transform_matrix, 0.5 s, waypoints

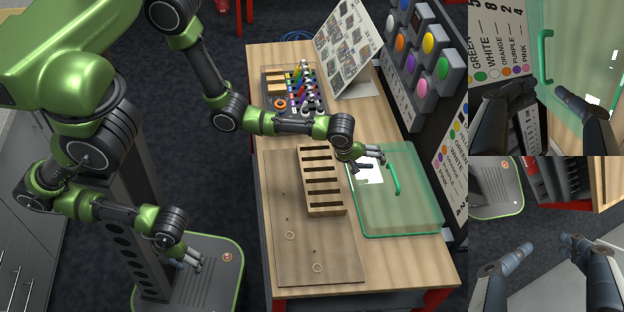R 171 -225 957, 35 -2 -94, 94 -4 35, 40, tips 0 -29 145, 12 28 146, -12 28 146. L 678 228 979, 78 22 -59, -60 -3 -80, 27, tips 0 23 145, 12 -22 146, -12 -22 146. Base. Camera 468 -673 2077, -18 60 -78, 98 21 -6
right matrix: 0.047 0.936 0.348 0.171 0.999 -0.044 -0.017 -0.225 0.000 0.348 -0.937 0.957; gripper: 0.040; thumb: 0.000 -0.029 0.145; index: 0.012 0.028 0.146; middle: -0.012 0.028 0.146
left matrix: 0.197 -0.595 0.779 0.678 -0.975 -0.032 0.221 0.228 -0.107 -0.803 -0.586 0.979; gripper: 0.027; thumb: 0.000 0.023 0.145; index: 0.012 -0.022 0.146; middle: -0.012 -0.022 0.146
base: 0.000 0.000 0.000

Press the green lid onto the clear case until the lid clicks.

right matrix: 0.048 0.932 0.360 0.170 0.999 -0.045 -0.016 -0.225 0.001 0.360 -0.933 0.957
left matrix: 0.259 -0.519 0.815 0.712 -0.966 -0.139 0.218 0.202 0.000 -0.843 -0.537 0.965; thumb: 0.000 0.022 0.144; index: 0.012 -0.021 0.146; middle: -0.012 -0.021 0.146
